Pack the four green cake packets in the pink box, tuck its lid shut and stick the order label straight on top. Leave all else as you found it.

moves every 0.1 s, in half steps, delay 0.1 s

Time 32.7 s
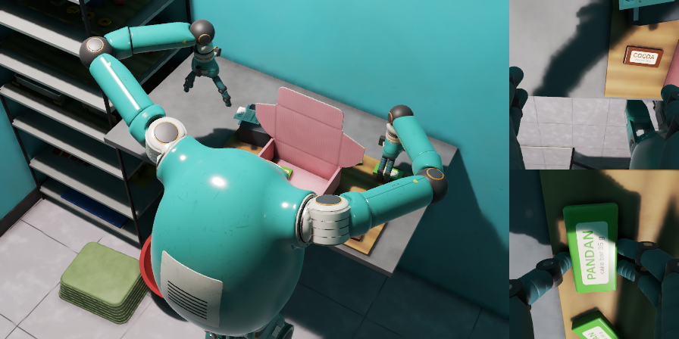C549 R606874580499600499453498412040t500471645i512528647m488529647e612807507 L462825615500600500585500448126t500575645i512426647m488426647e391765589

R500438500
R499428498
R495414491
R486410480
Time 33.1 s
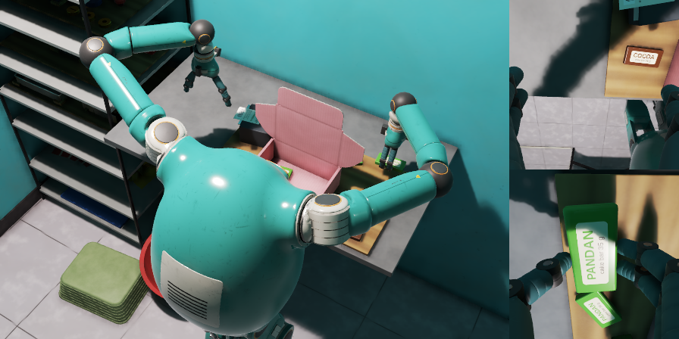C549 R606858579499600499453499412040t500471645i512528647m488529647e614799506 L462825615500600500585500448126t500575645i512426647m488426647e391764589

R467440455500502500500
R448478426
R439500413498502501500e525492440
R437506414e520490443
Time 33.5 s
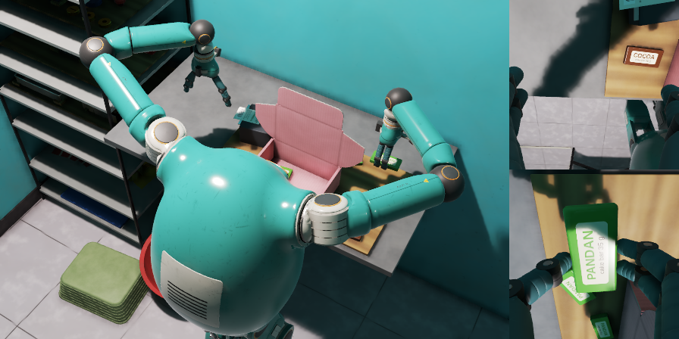C549 R596850565500600499452499412040t500471645i512528647m488529647e618795495 L462825615500600500585500448126t500575645i512426647m488426647e391765589

R435508414498502501500
R432504416500504500500
R424500423
R417496436498502501500
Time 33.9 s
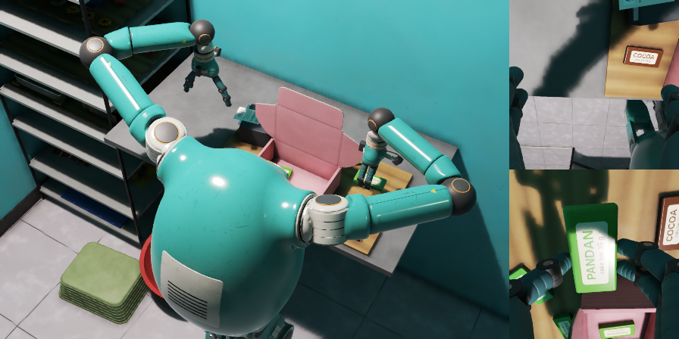C549 R580851547500600499450499413040t500471645i512528647m488529647e621794485 L462825615500600500585500448126t500575645i512426647m488426647e391765589

R408492463498502501500
R400490490498502501500
R400490524498502501500
R407492548
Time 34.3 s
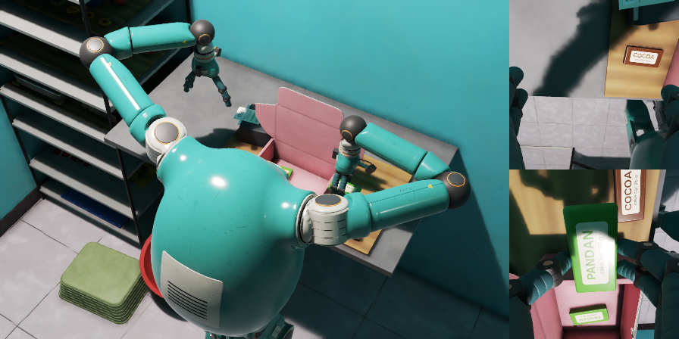C549 R559849544500600499449499414040t500471645i512528647m488529647e617796498 L462825615500600500585500448126t500575645i512426647m488426647e391765589

R409490556498502501500
R410492555
R418510546501502502500e441504582
R435530537
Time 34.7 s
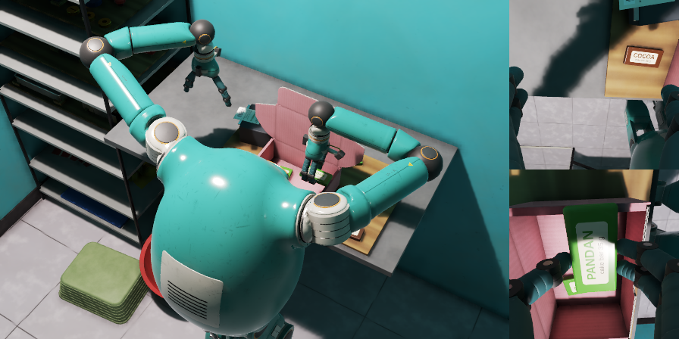C549 R540849555499600498448498415040t500471645i512528647m488529647e604797520 L462825615500600500585500448126t500575645i512426647m488426647e391765589

R465544527
R496550520
R509552516
R510554515500500500500
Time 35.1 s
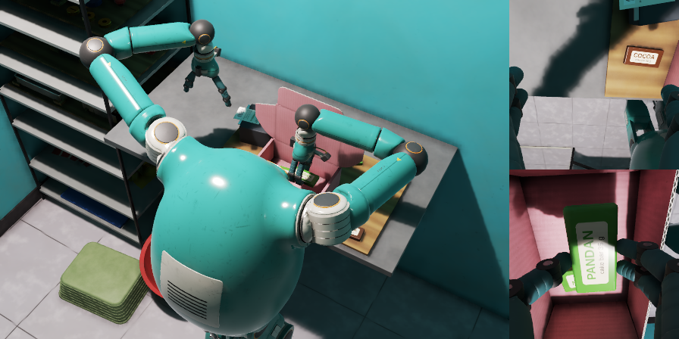C549 R536859561499600498448498415040t500471645i512528647m488529647e600803524 L462825615500600500585500448126t500575645i512426647m488426647e391765589

R508560512
R504564507
R501552504
R501534502t500504499i500496499m500496499
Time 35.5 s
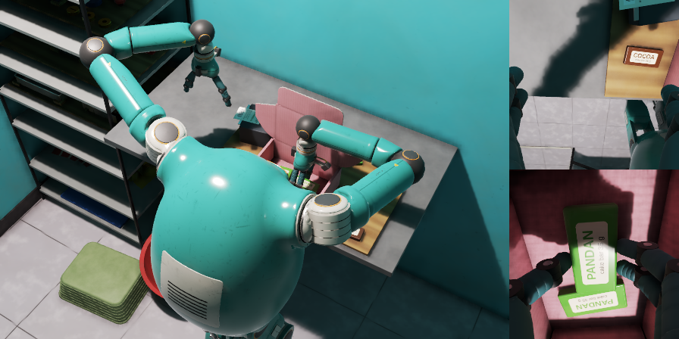C549 R537872563499600498448498415040t500471645i512528647m488529647e599811523 L462825615500600500585500448126t500575645i512426647m488426647e391765589

R500516500t500501500i500499500m500499500
Rt500499500i500501500m500501500
R500498500t500498500i500502500m500503500
R500498500t500497500i500504500m500504500
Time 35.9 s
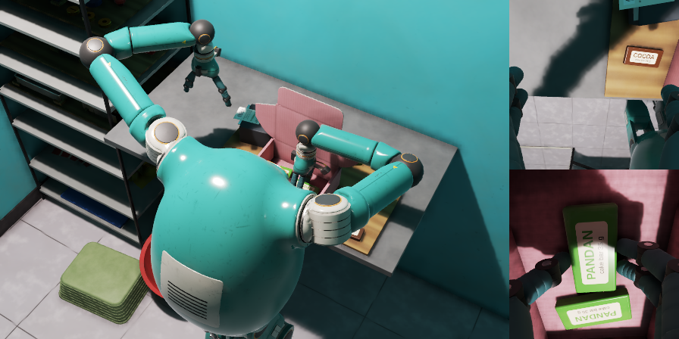C549 R537874563499600498448498415044t500469646i512530647m488530647e599812523 L462825615500600500585500448126t500575645i512426647m488426647e391765589

Rt500496500i500504500m500504500
Rt500494500i500507500m500506500
Ri500505500
hold
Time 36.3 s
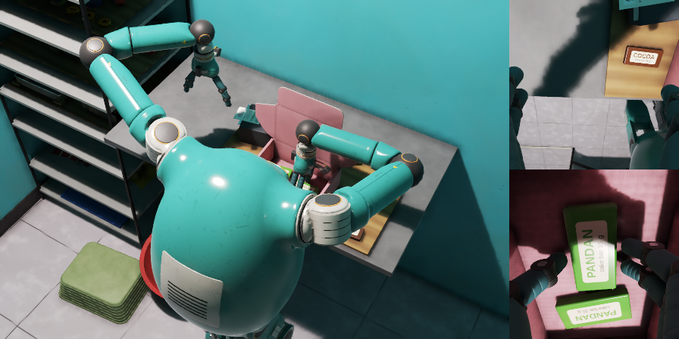C549 R537874563499600498448498415055t500463646i512536647m488536647e599812523 L462825615500600500585500448126t500575645i512426647m488426647e391765589

hold
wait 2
R500484500 L512504505503486500500t500495500i500505500m500505500
R500462500 L526506512503470500500
R500438500 L542510519506454500500t500495500i500505500m500505500
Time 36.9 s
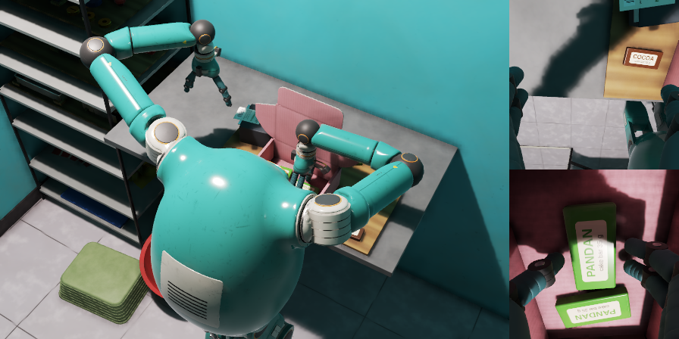C549 R537871563499600499448498415057t500462646i512536647m488537647e600809523 L463825616500600501589501455125t500572646i512429647m488429647e394765591

R504422499 L552516524507440499500t500496500i500504500m500504500
R515414490 L559518526508432501500t500496500i500505500m500505500
R526416478 L561516529508430501500e568496537
R549436461 L561516529508430501500i500501500m500501500e571490531
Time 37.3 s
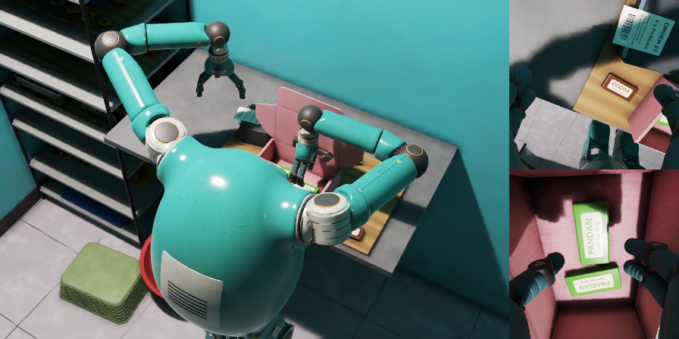C549 R539854561499600499448499415057t500462646i512537647m488537647e603799522 L475829621497600506600503499114t500567646i512435647m488435647e406764599

R567456449 L563516528508430501500t500492502i500506501m500506501e576496530
R574470442500500500500 L562516526508432504500t500499500i500501500m500501500e580502529
R576470444 L560514528507432505500t500494501i500506501m500506501
R579468448 L560516528507432505500t500503499i500497499m500497499
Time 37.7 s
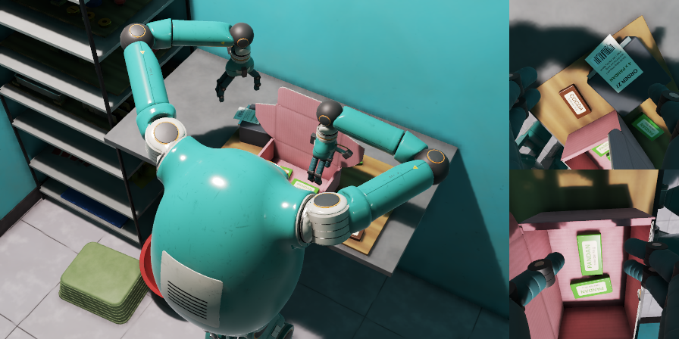C549 R553844550499600499448499415057t500462646i512537647m488537647e615793504 L489832628491599510587503550106t500563647i512439647m488439647e424764605

R580468453499500498500 L559518526505432506500
R583470459 L557516520504432507500
R587470463 L557516512504434507500
R588470465e512464403 L554518502502434509500
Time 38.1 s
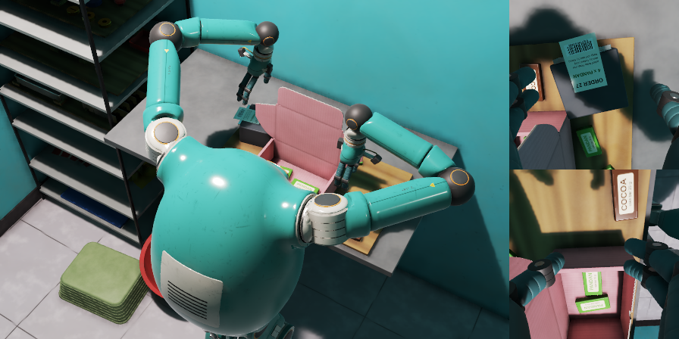C549 R571837540500600499448499415057t500462646i512537647m488537647e621787482 L501836633481598506550505586111t500565646i512437647m488437647e444767608

R589470466 L550520491501436507500
R588468467502500499500 L548520480498436507500
R586470469 L545522470495438507500
R582472470 L544520465495438507500
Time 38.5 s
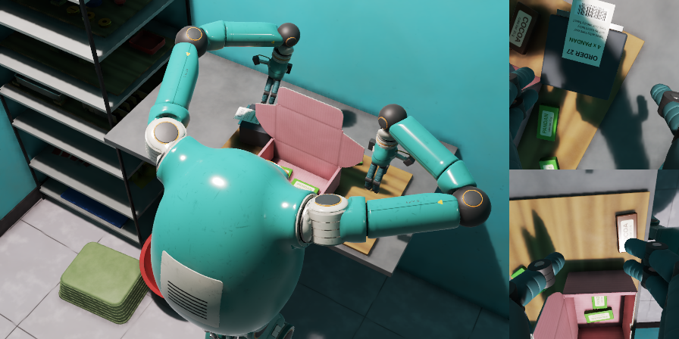C549 R591830532500600500447500415057t500462646i512537647m488537647e621780463 L512840629475597494503507600111t500565646i512436646m488436646e459772607

R573476472 L543520464495438507500
R556480479 L541522462495438507500
R535486486 L543522464495438507500
R516494494 L541520465495438507500
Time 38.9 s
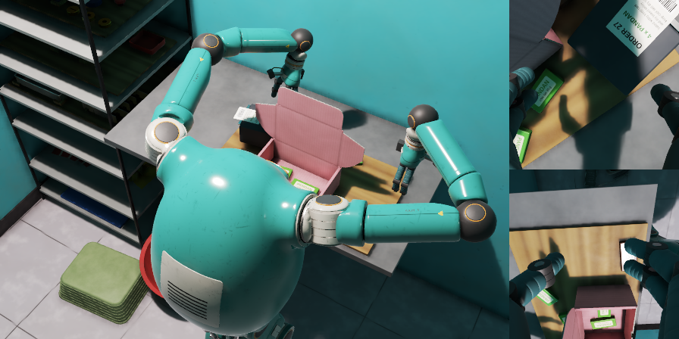C549 R605825526500600500447500415057t500462646i512537647m488537647e619776454 L522845621476595479456509590111t500565646i512436646m488436646e468776605

L541520465495438507500
L543520464495438507500e523512493
R500500500 L541522462494438508500e519510494
L539532459495440507500
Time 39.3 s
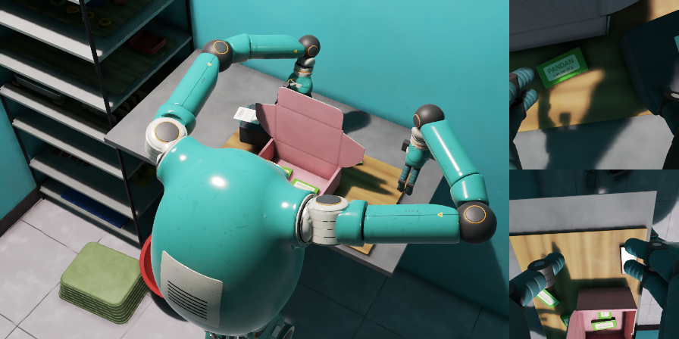C549 R606825526500600500447500415057t500462646i512537647m488537647e619776454 L531849612484593466420508559111t500565646i512436646m488436646e474780604

L533544459495446507500
L519558460495464504500
L506568464498484501500
L498558473
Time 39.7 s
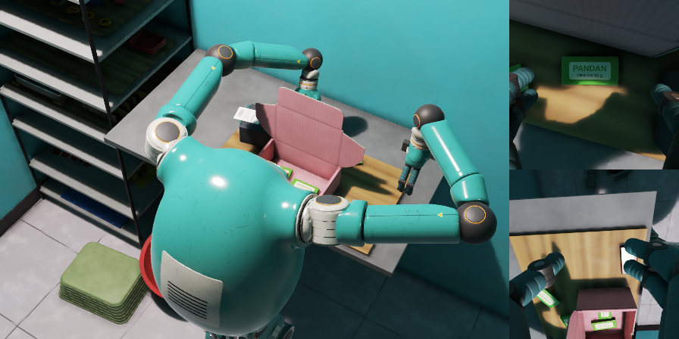C549 R606825526500600500447500415057t500462646i512537647m488537647e619776454 L537860603493591459405505529111t500565646i512436646m488436646e474785604

L497538484
L498520494
hold
hold
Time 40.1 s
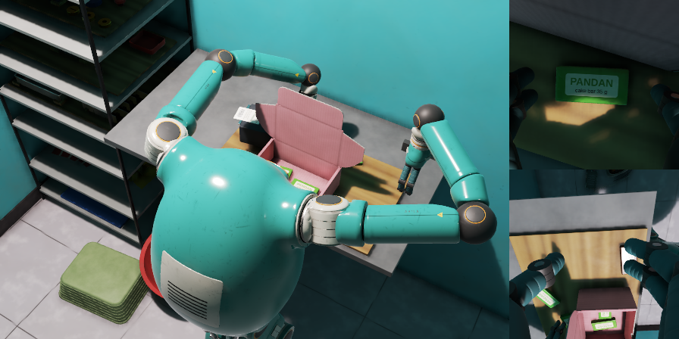C549 R606825526500600500447500415057t500462646i512537647m488537647e619776454 L537868600493591460404506529111t500565646i512436646m488436646e474788605

Lt500496500i500504500m500504500
L500504500t500493501i500505501m500505501
L503508500t500497500i500503500m500503500
L504510499t500495501i500505501m500505501
L504510499t500487501i500511501m500511501
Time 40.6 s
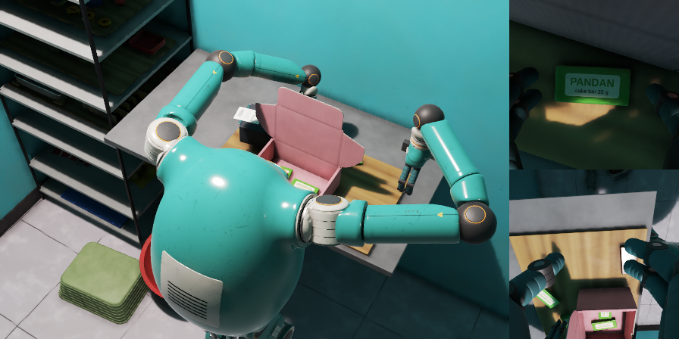C549 R606825526500600500447500415057t500462646i512537647m488537647e619776454 L537869600493591460404506529101t500560646i512441647m488441647e474789604

L502512499t500501500i500502500m500501500
L502512499t500505498i500496499m500496499
L503510500i500494499m500494499
L503510500t500503499
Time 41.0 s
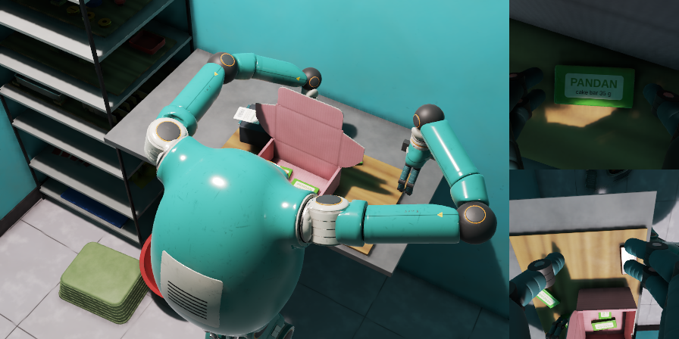C549 R606825526500600500447500415057t500462646i512537647m488537647e619776454 L538872600493591460404506529100t500560646i512442647m488442647e475790604

L500510500
L500510500
L500510500
L500510500
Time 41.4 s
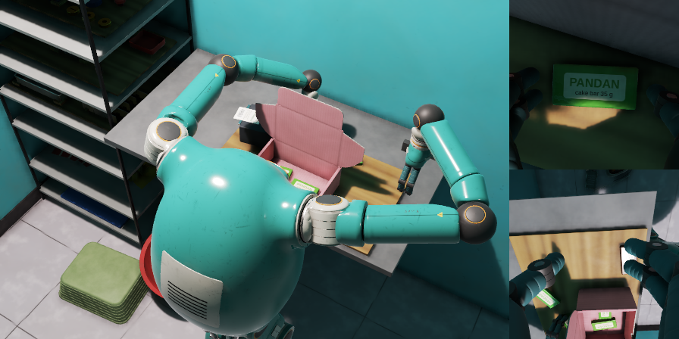C549 R606825526500600500447500415057t500462646i512537647m488537647e619776454 L538874600493591460404506529102t500561645i512441647m488441647e476792604

L500510500
L500512500
L500512500
L500510500
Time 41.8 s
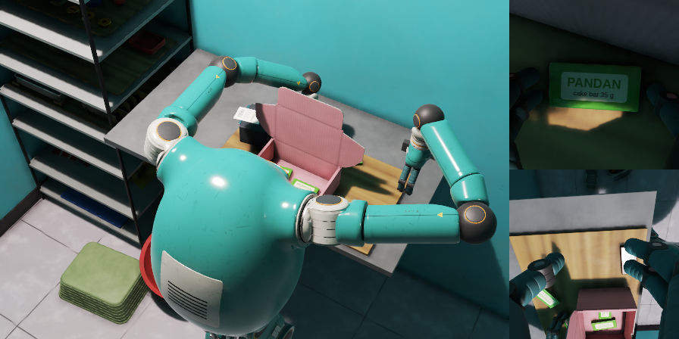C549 R606825526500600500447500415057t500462646i512537647m488537647e619776454 L538876600493591460404505529103t500561645i512441647m488441647e476793604

L500500500
hold
hold
hold
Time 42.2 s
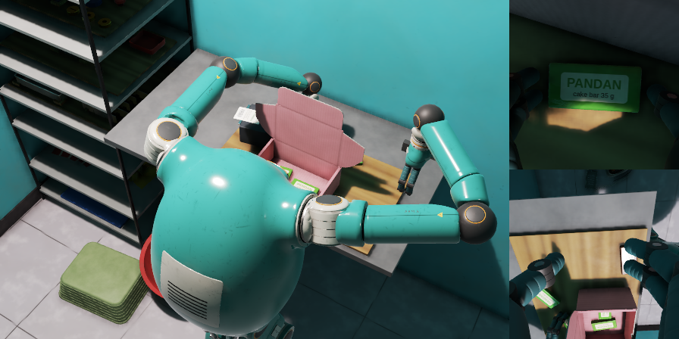C549 R606825526500600500447500415057t500462646i512537647m488537647e619776454 L538876600493591460404505529103t500561645i512441647m488441647e476793604

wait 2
Lt500492500i500505500m500505500
L500498500t500485500i500512500m500512500
Lt500487500i500512500m500512500
Li500511500m500511500
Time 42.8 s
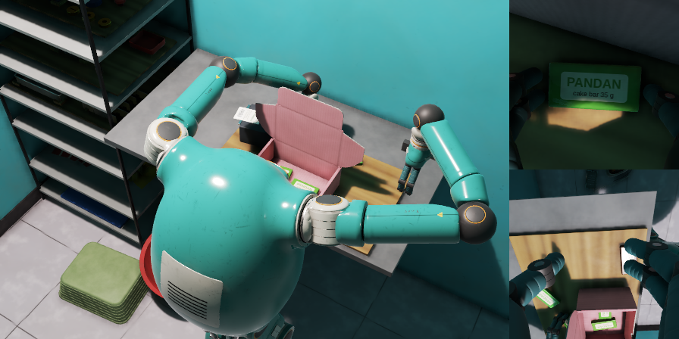C549 R606825526500600500447500415057t500462646i512537647m488537647e619776454 L538876600493591460404505529086t500552645i512449647m488447647e476793604

Lt500505500i500499500m500502500
Lt500501501i500499501m500504501
Lt500499501i500497501
Lt500493500i500505500m500507500
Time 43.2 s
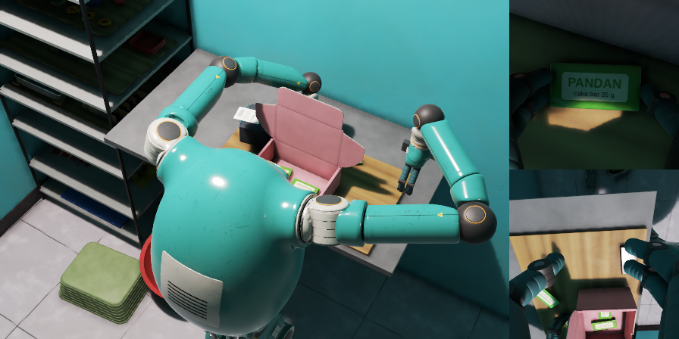C549 R606825526500600500447500415057t500462646i512537647m488537647e619776454 L538876600493591460404506529086t500554646i512451647m488449647e476793604

L500498500t500494500
L500482500
L498460501t500494500m500508500
L502434512i500502500
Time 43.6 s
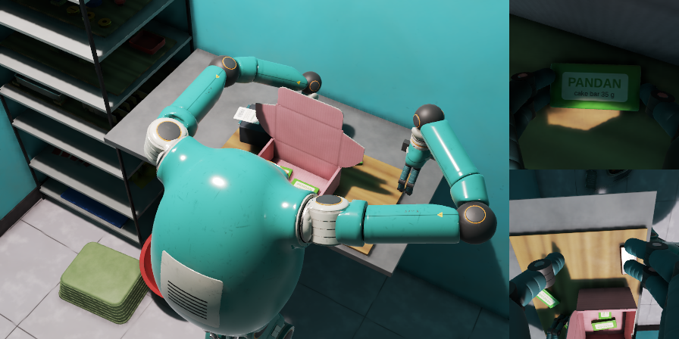C549 R606825526500600500447500415057t500462646i512537647m488537647e619776454 L538873600493591460404506529082t500552646i512456647m488450647e475790604

L501418523500504500500t500494500i500502500
L487416537500514500500
L470424549500526500500
L447448552500542500500
